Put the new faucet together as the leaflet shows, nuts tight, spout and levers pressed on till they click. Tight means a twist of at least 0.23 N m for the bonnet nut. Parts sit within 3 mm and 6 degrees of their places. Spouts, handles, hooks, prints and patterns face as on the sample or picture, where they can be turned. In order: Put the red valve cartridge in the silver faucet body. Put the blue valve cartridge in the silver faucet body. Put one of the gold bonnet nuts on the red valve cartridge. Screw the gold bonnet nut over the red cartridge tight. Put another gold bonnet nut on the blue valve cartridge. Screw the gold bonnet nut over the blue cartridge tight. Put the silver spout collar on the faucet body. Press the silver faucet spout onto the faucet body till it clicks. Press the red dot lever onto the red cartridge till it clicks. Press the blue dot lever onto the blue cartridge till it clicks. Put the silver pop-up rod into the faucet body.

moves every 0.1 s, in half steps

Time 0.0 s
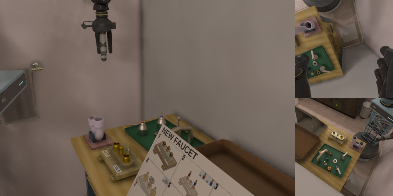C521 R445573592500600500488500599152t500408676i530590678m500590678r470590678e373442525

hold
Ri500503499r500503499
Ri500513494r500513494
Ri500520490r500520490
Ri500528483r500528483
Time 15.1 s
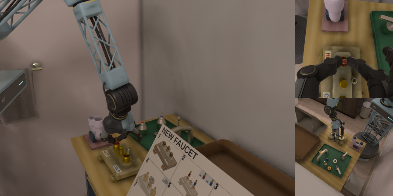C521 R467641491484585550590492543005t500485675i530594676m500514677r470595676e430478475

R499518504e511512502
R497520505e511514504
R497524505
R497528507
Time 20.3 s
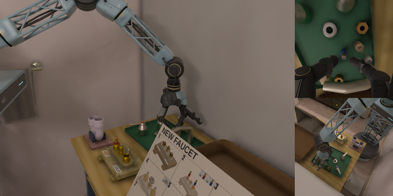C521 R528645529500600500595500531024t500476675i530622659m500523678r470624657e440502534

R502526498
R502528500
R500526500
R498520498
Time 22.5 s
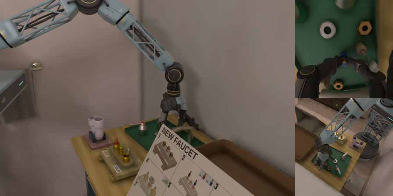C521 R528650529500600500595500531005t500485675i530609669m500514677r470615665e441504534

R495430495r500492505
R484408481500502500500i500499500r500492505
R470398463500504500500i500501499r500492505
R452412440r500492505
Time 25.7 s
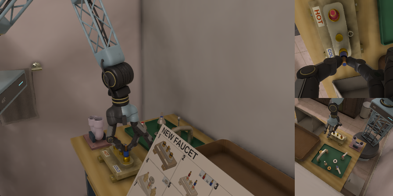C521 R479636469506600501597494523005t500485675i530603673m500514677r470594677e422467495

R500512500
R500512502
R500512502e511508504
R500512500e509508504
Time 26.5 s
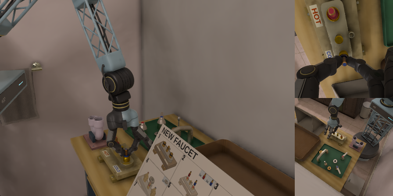C521 R479641469506600501597494523005t500485675i530603673m500514677r470594677e425470495

R500514500
R500518500
R500522500
R500526500
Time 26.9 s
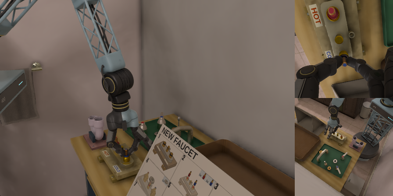C521 R479641469506600501597494523005t500486674i530603673m500514677r470594677e426470495

R500530500
R500534500
R502502500500500500500
R502500500500500502500
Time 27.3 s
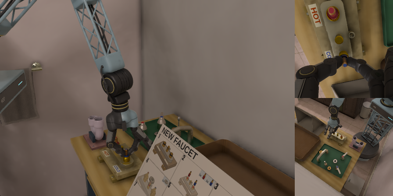C521 R479641469507600501597493523005t500486674i530603673m500514677r470594677e425470494

R502504500
hold
hold
hold
R500504500t500514495i500504498m500477490
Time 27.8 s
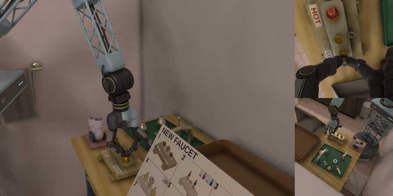C521 R479641469506600502597494523005t500485674i530603673m500514677r470594677e425470494

R500502500t500505498i500501499m500492497
Rt500499500i500500499m500500501
R500500500i500499501m500501500
R500496500t500499500i500496503
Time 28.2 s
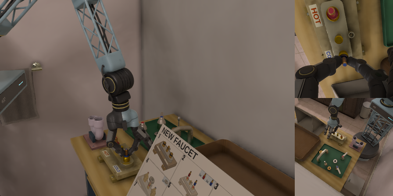C521 R479641469506600501597494523009t500484674i530604673m500516678r470594677e425470494

R500492500t500499500i500498502m500500499
Rt500497500i500502499m500502499r500504498
Rt500491500i500510493m500507499r500513494
Rt500487500i500516489m500512500r500519489
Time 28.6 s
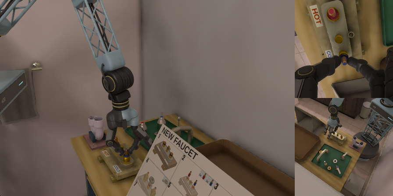C521 R479640470506600501597494523014t500481675i530605673m500518677r470599675e425469495

Rt500489501i500512492m500510501r500521486
Ri500516488r500516488
Rt500497501i500506495r500511492
Rt500490504i500503497m500509503
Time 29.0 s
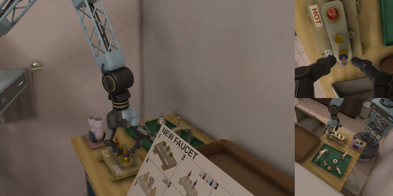C521 R479640470506600501597494523034t500470675i530620661m500528678r470621660e425469495

Rt500470507i500502498m500529506r500503498
Rt500450504i500504496m500549503r500502498
Rt500447498i500505496m500550498
Rt500461494i500504497m500536494r500502498
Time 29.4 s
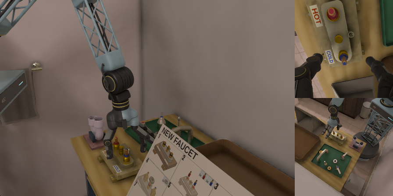C521 R479640469506600501597494523120t500428682i530623658m500572683r470622659e425469495

Rr500503497
Rt500491496
hold
R500498500t500500499m500498500r500503498
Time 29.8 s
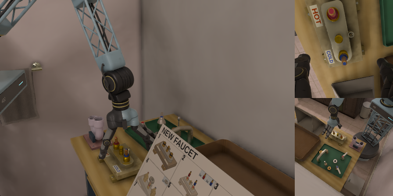C521 R479640469506600501597494523152t500409677i530625657m500590678r470622659e425469495

R500492500t500504499m500495500
R498484500t500507499m500491500
R498470500t500509499m500490500
R503458504t500510500m500490500
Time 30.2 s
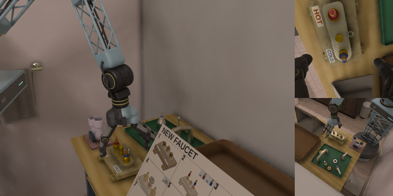C521 R479637470506600501597494523141t500416676i530625657m500580678r470624657e422467495

R523454512t500509500m500490500
R543460524t500508500m500490500
R564472537t500507500m500489500
R573484543t500506500m500489500
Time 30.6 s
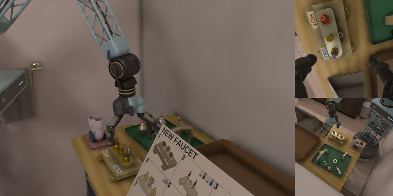C521 R487628474506600502597494523119t500426676i530625657m500568678r470625657e420465501

R578494546498498502500t500507500m500489500e528532548
R580500546t500507500m500489500e531536545
R580500548500498500500t500508499m500489500e532538537
R580500546t500509499m500488499e528538531
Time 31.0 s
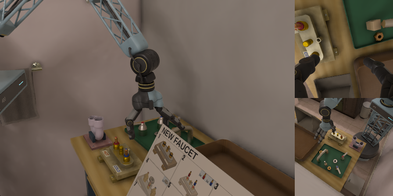C521 R503628484505600501597495524098t500433676i530625657m500555678r470625657e426473510

R580500544500498498500t500509499m500488494
R580502546t500509500m500488489
R579506548500498500500t500509500m500489485
R576514544t500510500m500490487
